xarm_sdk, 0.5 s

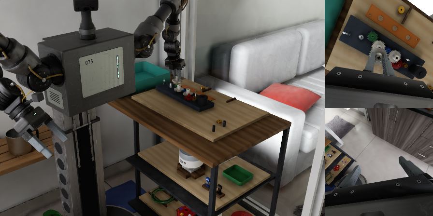R 407 -393 367, 62 34 -71, 60 -78 15, 110. L -78 694 156, -5 30 -95, 99 16 0, 21. Base. Camera 1281 -852 943, -62 65 -44, 72 69 0
right.set_servo_cartesian([407.3, -392.6, 367.0, 168.4, -43.7, 45.7])
right.set_gripper_position(850)
left.set_servo_cartesian([-77.5, 694.4, 156.2, 179.8, -17.6, 99.4])
left.set_gripper_position(162)
base.move(0.0, 0.0, 0.0)

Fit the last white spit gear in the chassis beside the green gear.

right.set_servo_cartesian([407.7, -392.6, 366.8, 168.4, -43.7, 45.7])
left.set_servo_cartesian([-161.9, 729.9, 129.4, 180.0, -18.1, 114.0])
left.set_gripper_position(1)
